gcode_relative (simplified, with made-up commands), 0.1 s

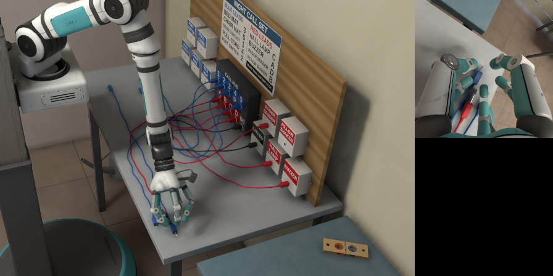R 310 -464 50, -4 -61 -79, -94 30 -19, 44, tips 0 -30 147, 29 -9 146, 18 24 146, -17 24 147, -29 -9 146. Base. Camera -97 -1507 1201, 35 72 -60, 92 -40 5

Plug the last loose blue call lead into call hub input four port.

G91 G1 X-0.4 Y-0.3 Z-5.5 A0.0 B0.0 C0.0 S45.8
